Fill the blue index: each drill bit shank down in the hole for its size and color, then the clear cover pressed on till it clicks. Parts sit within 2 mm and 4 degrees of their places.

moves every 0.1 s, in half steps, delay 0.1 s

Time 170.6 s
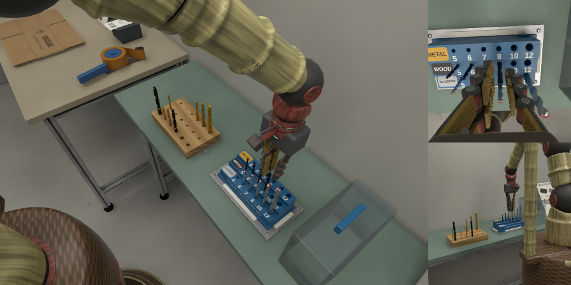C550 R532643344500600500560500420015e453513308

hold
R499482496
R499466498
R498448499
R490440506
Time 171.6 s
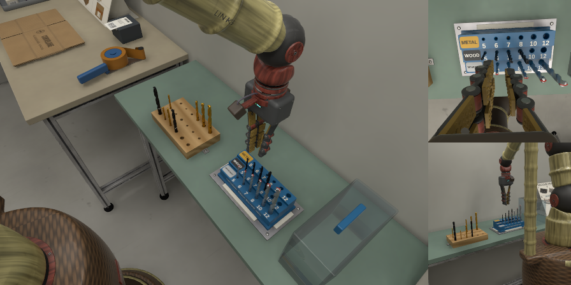C550 R520629354501600500560500420015e443506308

R410486574
R411490572
R410490574
R410492574
R410494574
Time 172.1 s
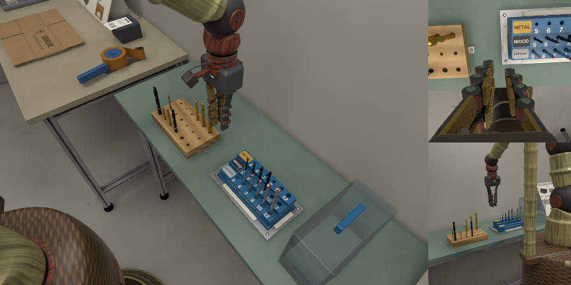C550 R497626374501600500560499420015e431502313

R408498574
R410500574
R410506574
R413514571
R424530562
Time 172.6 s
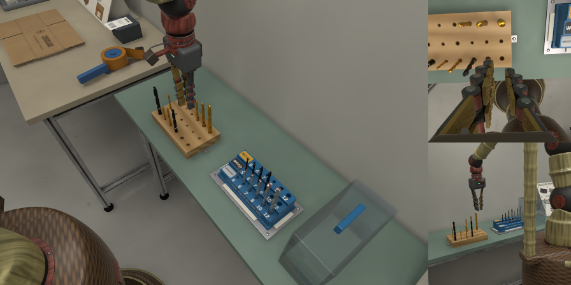C550 R474627394501600500560499420015e422502320

R441546548
R465560528
R485564508
R498550499
R499532496
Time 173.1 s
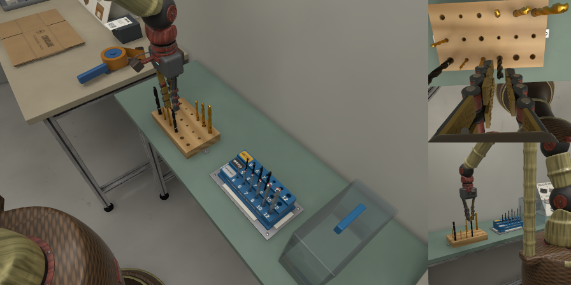C550 R464641403500600500560500420015e421507330

R499512496
R499502496500500500500
hold
hold
hold
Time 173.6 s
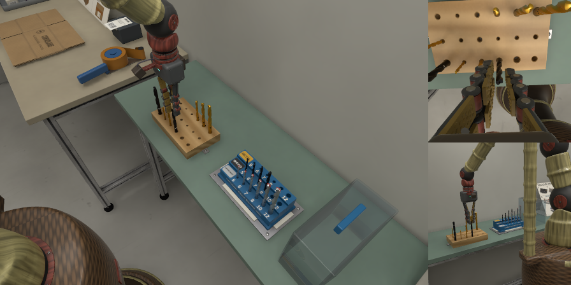C550 R464644403500600500560500420015e422509331

R499498498
hold
hold
hold
R499496498500500500485
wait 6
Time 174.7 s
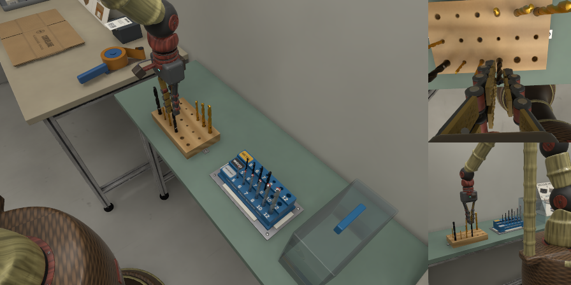C550 R464644403500600500560500420010e423509332

hold
hold
hold
hold
hold
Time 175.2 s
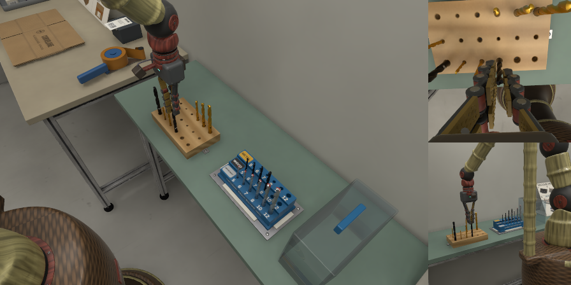C550 R464644403500600500560500420008e423509332

R499482498
R499462498
R501430496
R507408491
R523400477
R541406460
